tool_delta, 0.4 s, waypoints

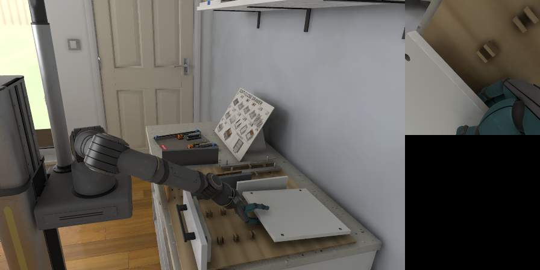R 212 563 761, 97 1 24, -1 100 0, 21, tips 13 31 105, 18 65 105, 3 63 106. Base. Camera 627, 1 37 93, 100 -2 0

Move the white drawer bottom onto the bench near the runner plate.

R499499500501500500494t500504499i500499500m500497500 B500500500
